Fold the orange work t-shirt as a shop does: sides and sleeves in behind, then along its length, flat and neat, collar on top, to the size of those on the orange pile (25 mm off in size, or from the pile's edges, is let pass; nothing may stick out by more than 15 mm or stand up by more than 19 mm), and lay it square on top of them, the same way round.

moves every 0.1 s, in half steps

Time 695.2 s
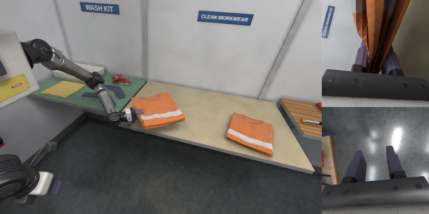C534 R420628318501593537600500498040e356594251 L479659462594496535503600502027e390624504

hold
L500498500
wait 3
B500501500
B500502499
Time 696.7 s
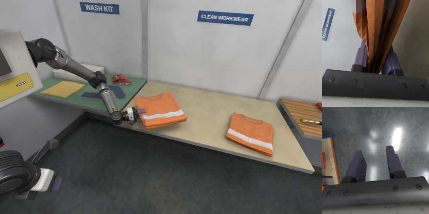C534 R419628321502593537600500496040e353594255 L482659464595496532503600502027e394624507

B500509494
B500509494
B500510493
B500511493
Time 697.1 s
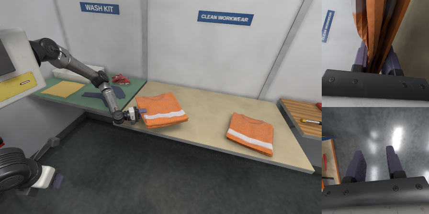C534 R419628323503593537600500494040e352594258 L485659465595496531503600501027e398624510

B500511493
B500510493
B500510493
B499510493
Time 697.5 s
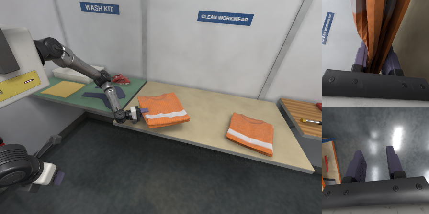C534 R419628326504593537600500491040e350594262 L487659466596496528503600501027e401624513

B499510493
B500510494
B500509494
B500508494
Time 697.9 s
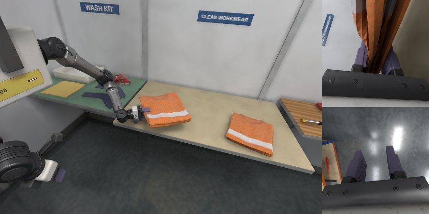C534 R418628328504593537599500490040e349594266 L490659467596496527504600501027e405624515

B499507495
B499507496
B500506496
B500505497
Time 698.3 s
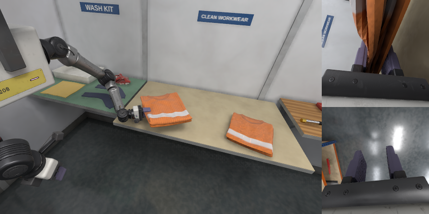C534 R418628330505593537599500488040e347594269 L491659468597496525504600501027e407624517

B500504497
B500503498
hold
B499501499
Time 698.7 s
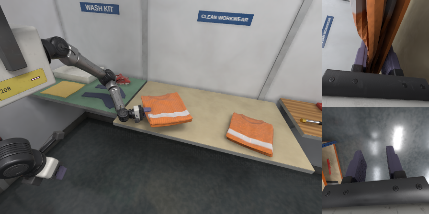C534 R418628331505593537599500488040e347594270 L492659468597496525504600501027e408624518

hold
B500501499
B501502499
B500504498
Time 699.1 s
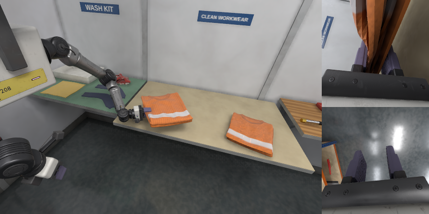C534 R418628331505593537599500487040e347594271 L492659468597496525504600501027e409624518

B499504497
B499505497
B500506496
B500507495
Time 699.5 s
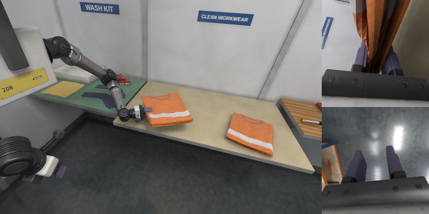C534 R417628332505593537599500486040e346594273 L493659468597496524503600501027e410624520

B499508495
B499508495
B499509494
B499509494
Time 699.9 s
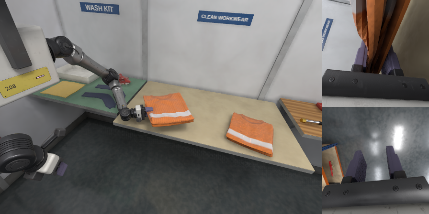C534 R417628334506593537599500485040e344594276 L495659469597496522504600501027e413624522

B499510493
B499510493
B499510493
B499510493
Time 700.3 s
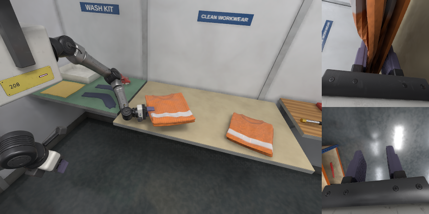C534 R416628337507593537598500483040e343594280 L497659470598496520504600501027e416624525

B498510493
B498511493
B499511493
B499510493
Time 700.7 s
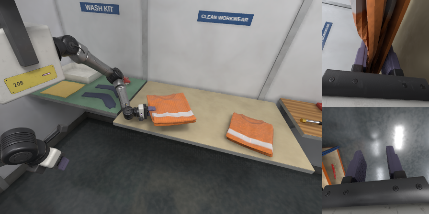C534 R416628340508593536598500480040e341594284 L500659472598496518504600501027e420624527

B498509494
B498509494
B499509494
B499508494
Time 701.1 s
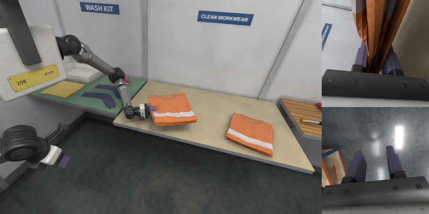C534 R415628342508593536598500479040e339594288 L502659472599496516504600501027e423624530

B499507495
B499507496
B499506496
B499505497
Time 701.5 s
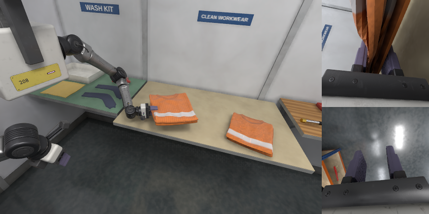C534 R415628344509593536597500477040e338594291 L503659473599496514504600501027e425624531

B499504497
B499503498
B500502499
hold
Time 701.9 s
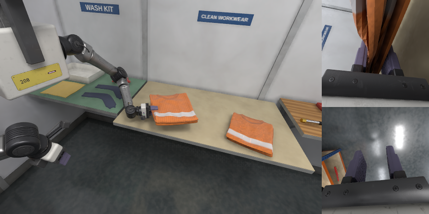C534 R415628345509593536597500477040e338594293 L503659473599496514504600501027e426624532

hold
B499501499
B499502498
B500503498
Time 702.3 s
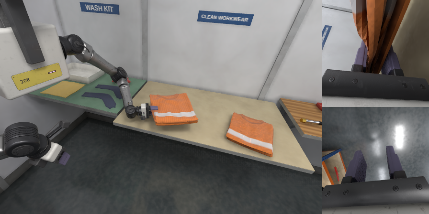C534 R414628345509593536597500476040e337594293 L503659473599496514504600501027e426624533

B500504498
B499505497
B498505496
B498506496
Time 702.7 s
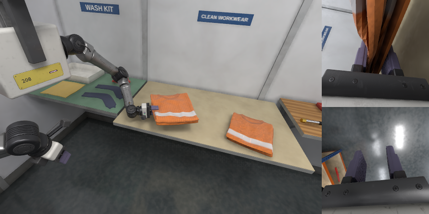C534 R414628347509593536597500476040e336594295 L504659474599496513504600501027e427624534

B499507495
B499507495
B498508495
B498509494
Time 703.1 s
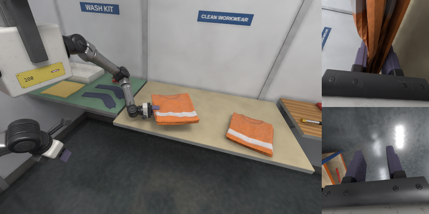C534 R414628349510593536597500474040e335594298 L506659474599496511504600501027e430624536

B498509494
B498509494
B498510493
B498510493
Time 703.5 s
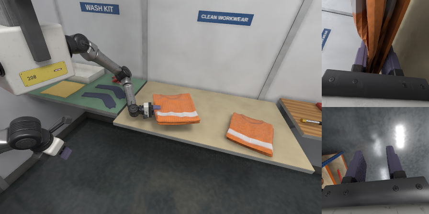C534 R413628351511593536596500472040e334594303 L508659475600496509504600501027e433624538

B497510493
B497510493
B498511493
B498510493
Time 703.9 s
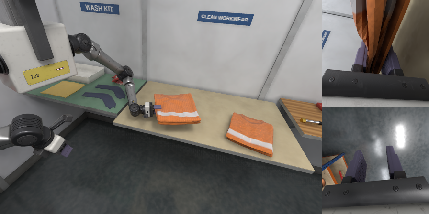C534 R412628354512593535595500470040e332594307 L510659476600496507504600501027e436624540

B497510493
B497510493
B497510493
B497509494
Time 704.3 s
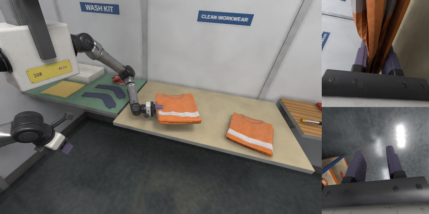C534 R411628357512593535595500468040e330594312 L511659477600496505504600501027e439624543

B498509494
B498508494
B497507494
B498507495
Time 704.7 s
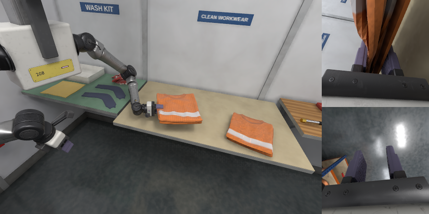C534 R410628360513593535594500466040e328594316 L513659478600496503504600501027e442624545

B499506496
B498505497
B498505497
B499504497
